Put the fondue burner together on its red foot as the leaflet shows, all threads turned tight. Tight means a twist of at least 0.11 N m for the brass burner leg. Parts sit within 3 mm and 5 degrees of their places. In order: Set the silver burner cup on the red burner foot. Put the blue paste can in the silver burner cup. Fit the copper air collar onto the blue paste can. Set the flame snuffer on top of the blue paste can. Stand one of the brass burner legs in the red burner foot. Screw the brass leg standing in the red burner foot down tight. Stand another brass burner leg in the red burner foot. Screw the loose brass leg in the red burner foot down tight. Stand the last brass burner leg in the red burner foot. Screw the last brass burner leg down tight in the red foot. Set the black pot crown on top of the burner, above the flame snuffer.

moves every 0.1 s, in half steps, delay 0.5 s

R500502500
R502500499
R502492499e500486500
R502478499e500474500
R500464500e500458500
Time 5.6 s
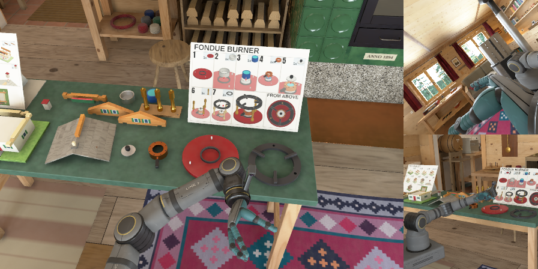C548 R532679329567502426426490433081t513490603i518589604m503590605e453708348

R500450500e500448500
R500438500e502438499
R502434499e502434499
R502434499e502432499
R502434499e502432499
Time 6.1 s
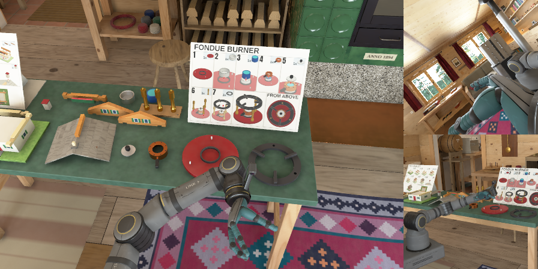C548 R532677329567502426426490433081t513490603i518589604m503590605e454707348

R500438500e500434500
R500438500e500434500
R500438500e500432500
R500438500e500432500
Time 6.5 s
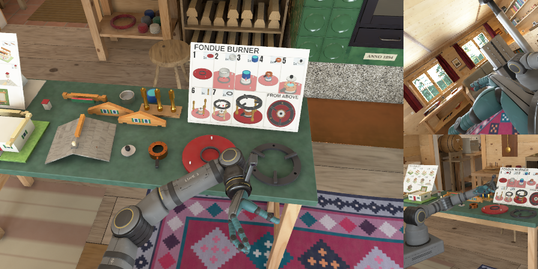C548 R532668329567502426426490433081t513490603i518589604m503590605e454699348

R502438499e500432500
R502440499e500434500
R502438499e500434500
R502438499e500434500
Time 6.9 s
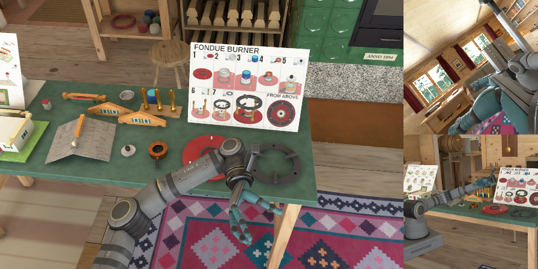C548 R532658329567502426426489433081t513490603i518589604m503590605e454689348

R499436498e503434501
R500440500e500436500
R500440500e500434500
R500444500e498434501
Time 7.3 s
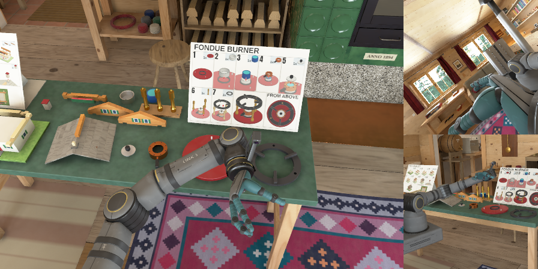C548 R532648329567502426426490433081t513490603i518589604m503590605e454679348

R502450499e498438501
R502462499e498452501
R502478499
hold
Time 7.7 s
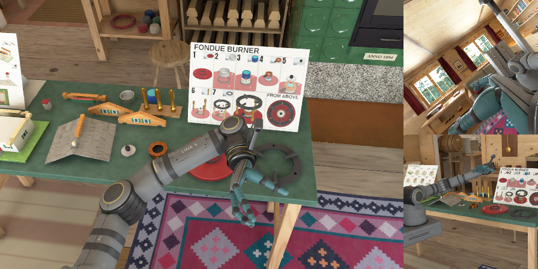C548 R532638329567502426426490433081t513490603i518589604m503590605e454669348

hold
hold
hold
hold
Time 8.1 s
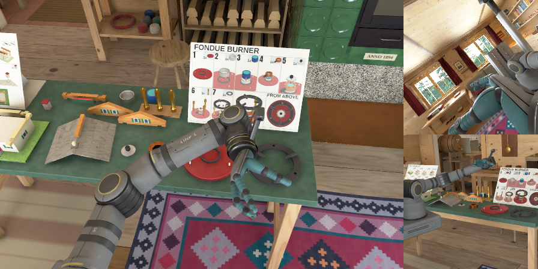C548 R532631329567502426426490433081t513490603i518589604m503590605e454660348

B501501500
B506503503
B514508507
B524513512
B533519516
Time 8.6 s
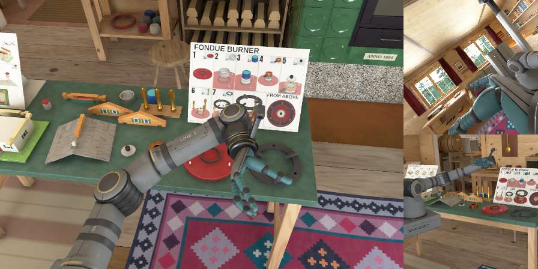C548 R532630329567502426426490433081t513490603i518589604m503590605e454658348

B541524520
B548528523
B553531526
B558533528
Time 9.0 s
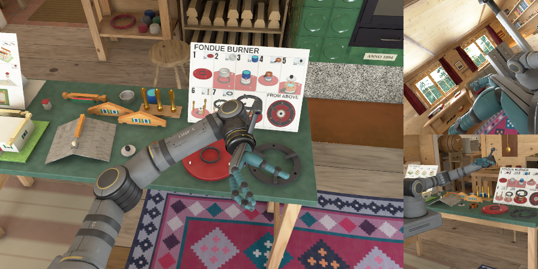C548 R531630334568502427427490432081t513490603i518589604m503590605e453658351

B560535529
B562536530
B561536530
B559535529
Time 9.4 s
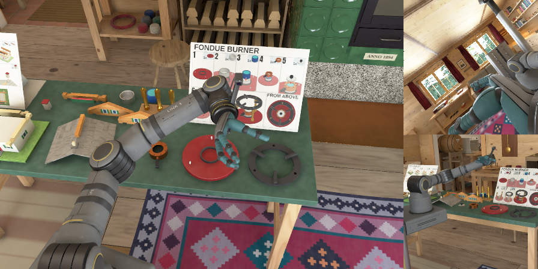C548 R525630360572502431431490428081t513490603i518589604m503590605e446658370

B556532528
R514506504 B552529525
B546526522
B538522518
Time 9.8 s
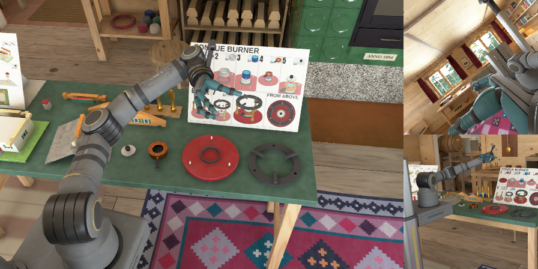C548 R512630396578502437437490423081t513490603i518589604m503590605e434658399

B530517515
B521512510
B512507505
hold
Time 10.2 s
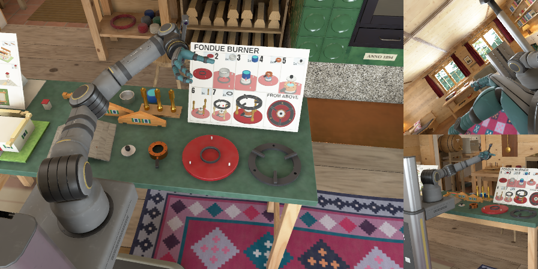C548 R498630428582501443444489418081t513490603i518589604m503590605e421658425

hold
hold
hold
hold
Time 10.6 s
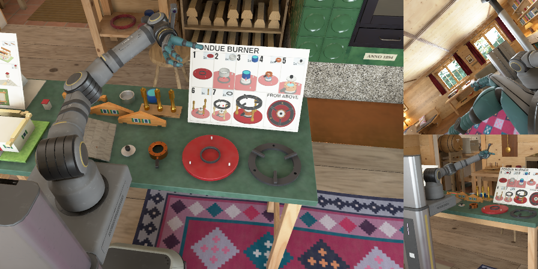C548 R491630443584502446447489416081t513490603i518589604m503590605e414658439

hold
hold
Rm500499500
Ri498500500m500487500
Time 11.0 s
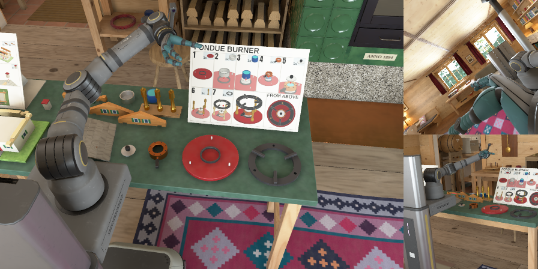C548 R491630443584502446447490416081t513490603i518589604m503590605e413658440

Ri497500500m500460488
Ri496500500m501454471
Ri497500500m502465461
Rm502485470
hold
Rm500499495
Rm500500498
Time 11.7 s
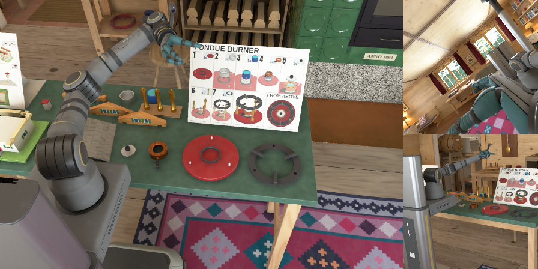C548 R491630443584502446447490416078t513490603i516589604m503572604e413658440

R504502501500498502500
R507506505504490509500
R511514514508476523500
R514526530516454540500
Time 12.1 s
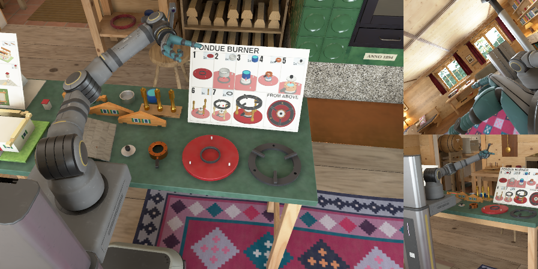C548 R491630443584502446447490416061t513489603i513589604m505537564e413658440

R512540553521430557500e396456479
R501560581526406570500e373444463
R479578614526384574500e357436446
R448592642530368572500e347428423
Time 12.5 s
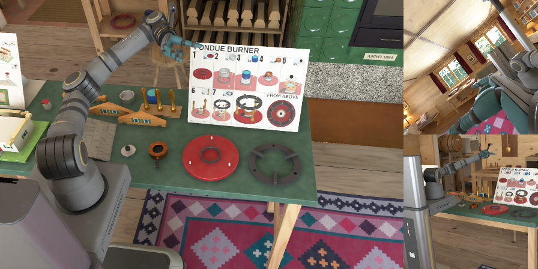C548 R491630444586504448449489415061t513489603i513589604m505537563e412658440

R411596662532358563500e349422403
R374590662534358552500e360418384
R347580647534366540500e376422373
R336566621534384528500e398430371
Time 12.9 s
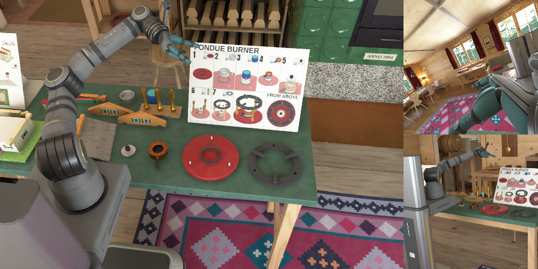C548 R493637453592534483486489402061t513489603i513589604m505537562e402652438

R344552589534404518500e421440377
R365540558529426511500e442452391
R397530534523446506500e459466412
R434520517515466503500
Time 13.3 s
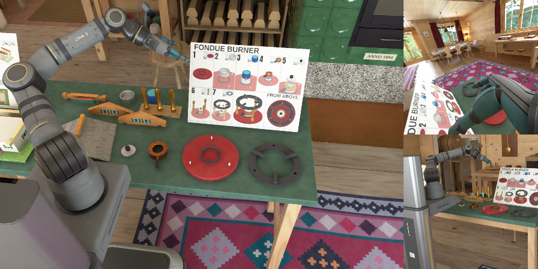C548 R479652478563559550555511417061t513489603i513589604m505537562e381640427

R465512509
hold
hold
hold
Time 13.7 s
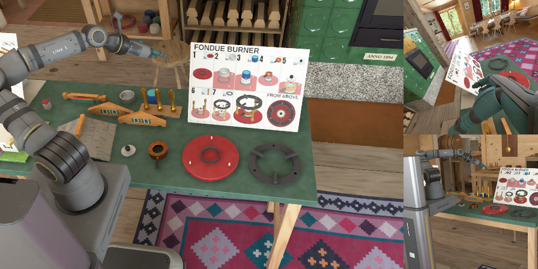C548 R454659493524552582586529457061t513489603i513589604m505537562e369629410

hold
hold
hold
hold
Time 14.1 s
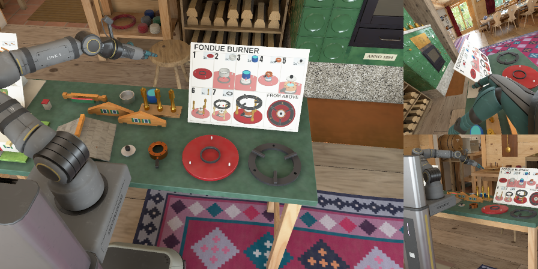C548 R447660495514548587589531468061t513489603i513589604m505537562e368625403

R508506500
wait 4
R504504501
R500510508500498500500
R492522520500494500500
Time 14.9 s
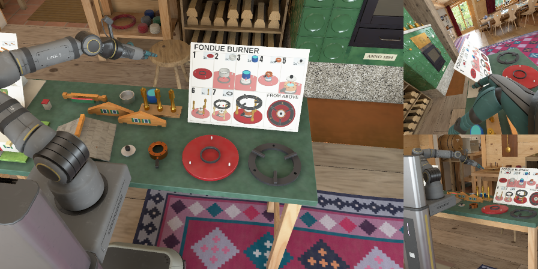C548 R448661495514548587589532468061t513489603i513589604m505537562e368624404

R479540537502490502500
R465562553505484503500e490528514
R450586567505480505500e494532522
R435608577508476509500e497534529
R422630580509476513500e500536535
R410650574512478518500e505538538
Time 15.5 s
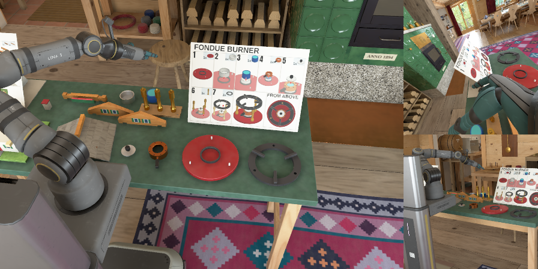C548 R447662496513548587590531469061t513489603i513589604m505537562e368625404

R402666562513484524500
R394676545514492530500
R389674527515500534500e516538542
R412646517519510523500e520538543
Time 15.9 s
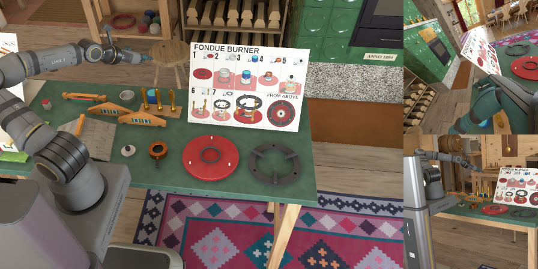C548 R440672505505546589591534478061t513489603i513589604m505537562e369626408

R465594509518522497500e526530542
R510552498506528468500e539520543
R525526491489530453500e560502548
R521518482469532453500e570496546
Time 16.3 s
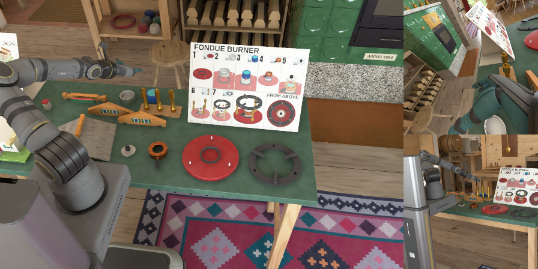C548 R424695516492540591589544489061t513489603i513589604m505537562e373630415

R511512473452532460500e569498542
R505508464439532471500e566500536
R502502457433530482500e561502531
R499498453431526493500e554502526
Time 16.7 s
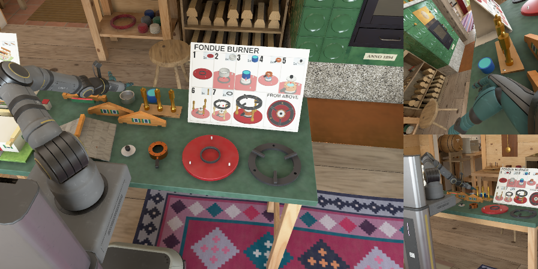C548 R414712520497531595587548487061t513489603i513589604m505537562e377635422

R495494454435522500500e547504520
R494492458442516505500e536506516
R493492465452512507500e527508511
R495492474465508507500
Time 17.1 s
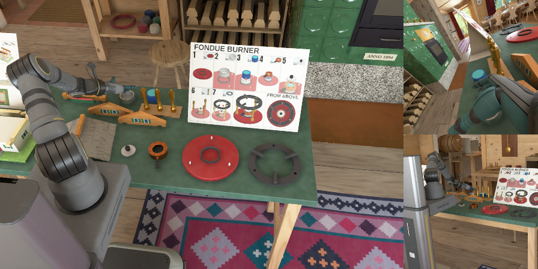C548 R418715516521546586591523466061t513489603i513589604m505537562e388634429

R497496484479504506500
hold
hold
hold
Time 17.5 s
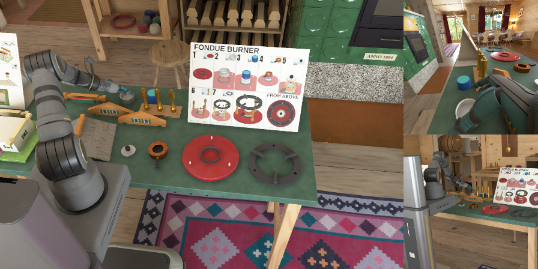C548 R417715509532571562586505449061t513489603i513589604m505537562e397633432

hold
hold
hold
R502500498
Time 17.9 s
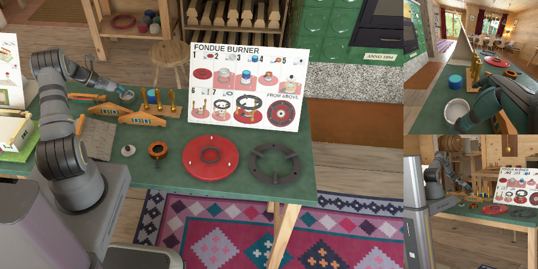C548 R416714505532581550584500446061t513489603i513589604m505537562e400633433

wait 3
R505518505t500503501i500497501
R510536512t500505501i500496501
R514552518
R516558519t500503501i500497501
R516552517t500502500
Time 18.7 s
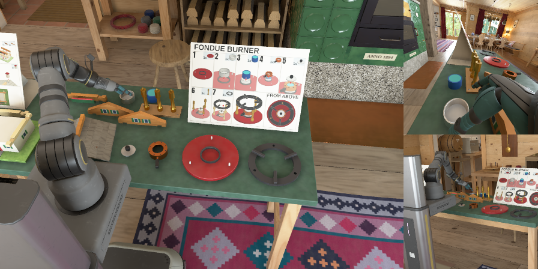C548 R416714505532581549584500446061t513489603i513589604m505537562e400632433

R513542514
R510528508
hold
hold
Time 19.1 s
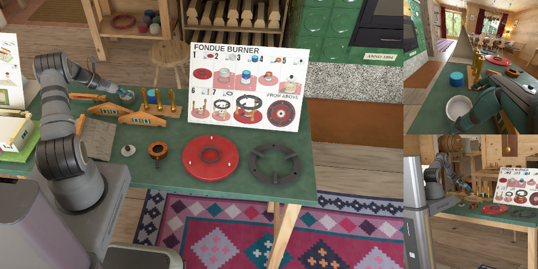C548 R417719507532581549584500446054t513494604i513585605m505537562e400636434

hold
R502502498
hold
Rt500503500
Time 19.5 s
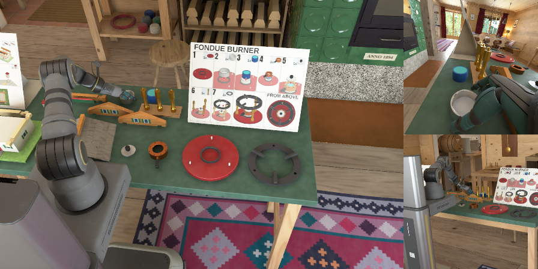C548 R419725509532581549584500446052t513496604i513583606m505537562e401643437

Rt500509500i500494500
Rt500512500i500490500
Rt499510500i499491499
Rt499505500i499492499
Rt500502500i499500500
Rt501508500i501495501m500500498
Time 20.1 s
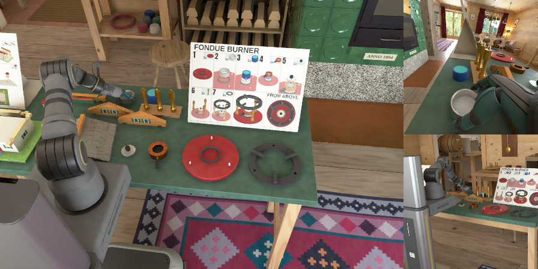C548 R419725509532581549584500446050t513498604i513583606m505537562e401643437

Rt501515499i501489500m500500497
Rt501515499i502486500
Rt501515498i501484499m500500497
hold
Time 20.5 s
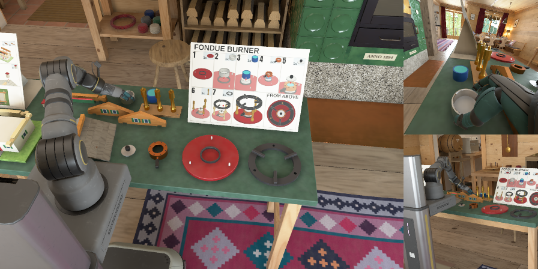C548 R419725509532581549584500446037t512506604i512574605m505537562e401643437

Rm500500497
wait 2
R502478500500502500500t501516499m500500498
R504450497500504500500
R507412495500508500500
R514384487500510500500m500500498
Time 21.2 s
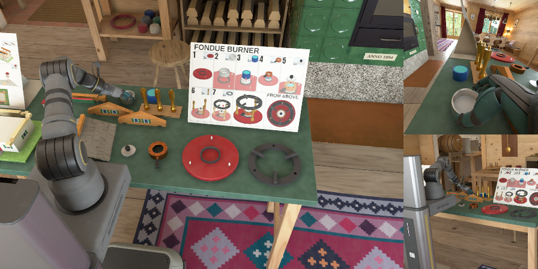C548 R419725509532581549584500446035t513508604i513574605m505537557e401643437

R523368479500512500500
R536362467500514500500
R552366453500516500500
R566376441500516500500e518408446
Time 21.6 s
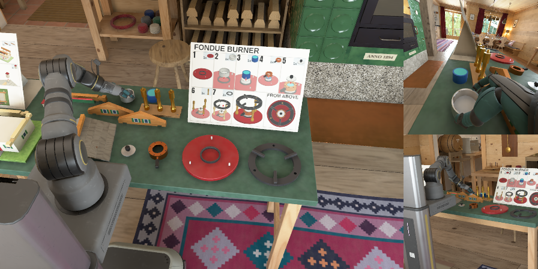C548 R419721509532581549584500445035t513508604i513574605m505537555e401642436

R581394425500518500500
R594412415500518500500
R604434405500516500500
R609454400498516500500
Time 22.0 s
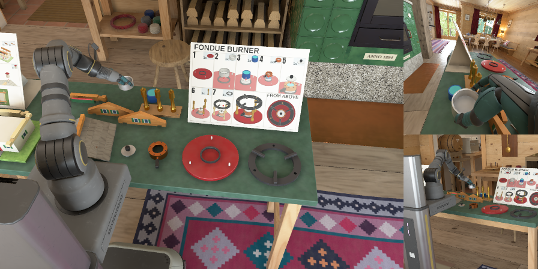C548 R422702506535581547580500440035t513508604i513574605m505537553e404629432

R614470395498514498500
R616482392498514500500
R618492392500514500500
R618496392500514500500
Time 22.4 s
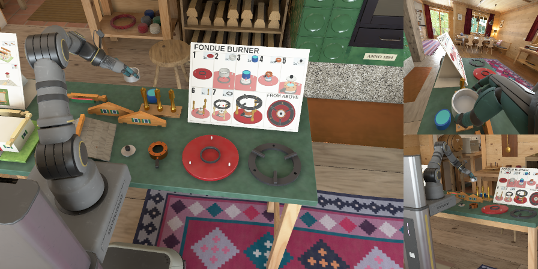C548 R434685495539581545575501434035t513508604i513574605m505537553e409614423

R616502392500514500500
R616506392498514500500
R616510392498514500500
R616514392498514500500
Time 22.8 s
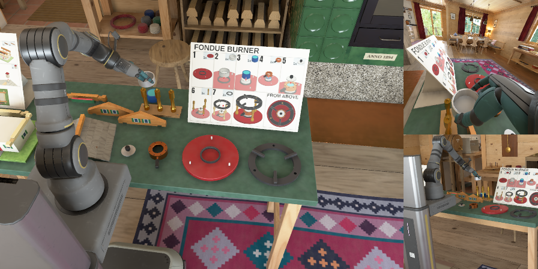C548 R451680480542581542570500428035t513508604i513574605m505537553e414604412

R614520395500514500500
R612528395500514500500
R609544400500514500500
R604560405500514500500
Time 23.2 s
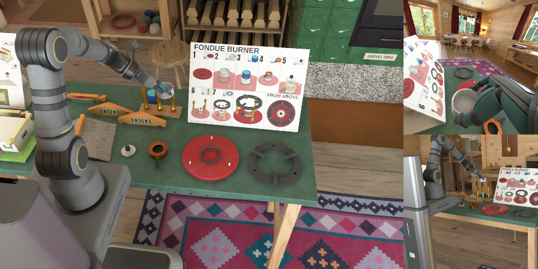C548 R468679463545581539565501424035t513508604i513574605m505537553e419599402

R590578418498514500500
R576592430500514500500
R557606448500514500500
R542614462500514500500
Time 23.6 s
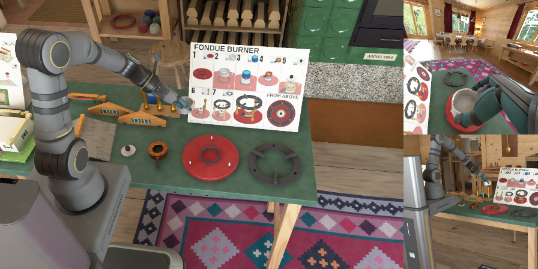C548 R486682447548581535559500419035t513508604i513574605m505537553e422597397

R528614474500512500500
R517604484500510500500e514556575
R511584492500508500500
R506564497
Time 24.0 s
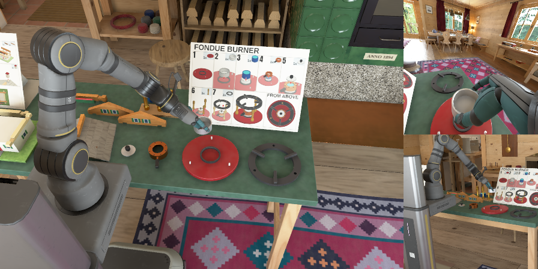C548 R499694434550581531553500415035t513508604i513574605m505537553e427599401

R504540499
hold
hold
Rt500516498m500501499
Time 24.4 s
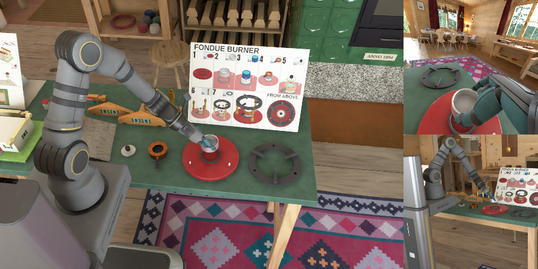C548 R504710430552581528548500412035t513508604i513574605m505537553e433608413

hold
hold
hold
hold
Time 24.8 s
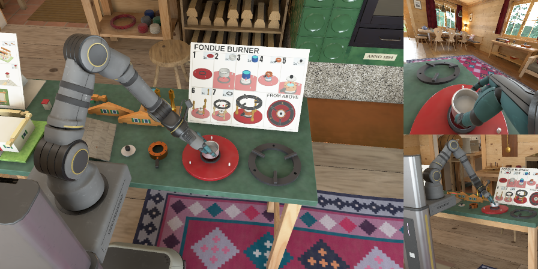C548 R504716430553581527546500411035t513508604i513574605m505537553e435613419

hold
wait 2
R503504504
hold
hold
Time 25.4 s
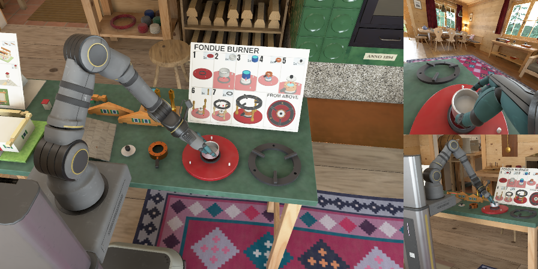C548 R504716430552581527546500411036t512508604i513574605m505538552e435613419

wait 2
R502506502
R502510502
R503514504
R503516504
R503518506
R505518503
R505518503
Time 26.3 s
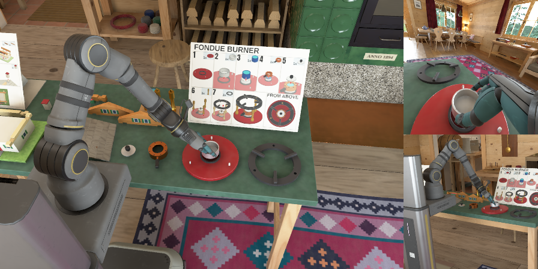C548 R504716430552581527546500411036t512508604i513574605m505538552e435614419

R502518502
R502518502
R502518502
R502518502
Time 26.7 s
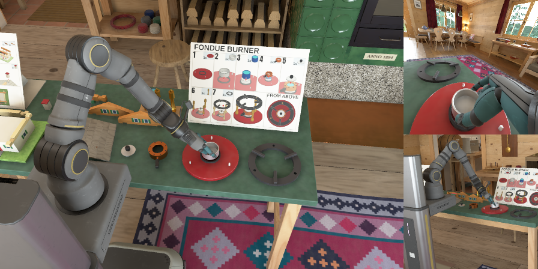C548 R504718430552581527546500411036t512508604i513574605m505538552e435615421

hold
R504502501
hold
hold
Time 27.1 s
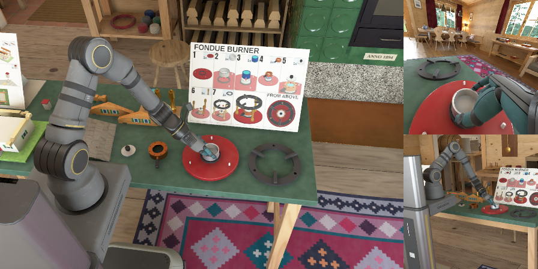C548 R504720431553581527546500411035t512508604i513574605m505538552e436617422

hold
Rt502515499
hold
R504500501
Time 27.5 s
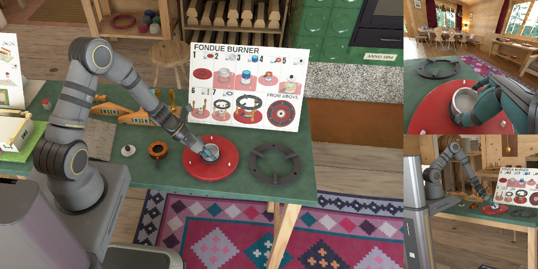C548 R504721431553580527546500411035t513508604i513574605m505538552e436617423

R504492501
R504488501
R502490502
hold
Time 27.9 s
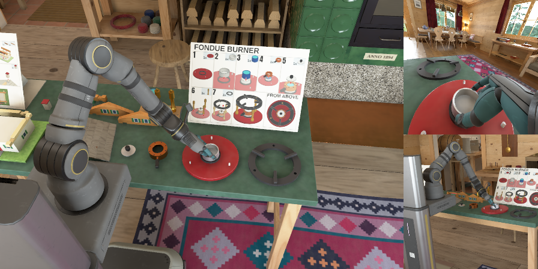C548 R504721431552581527546500411035t512508604i513574605m505538552e436617422

hold
hold
hold
hold
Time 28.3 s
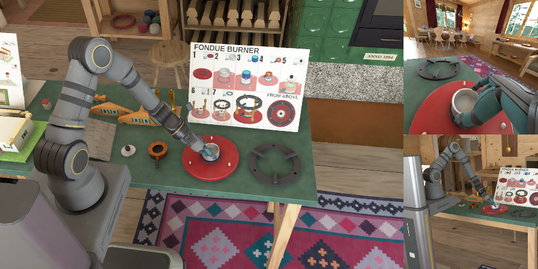C548 R505720431552581527546500411036t513508604i513574605m505538552e436616422

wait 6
R502506500498500502500
R502508500
R504512499
R504514499
R502514500
R502514500
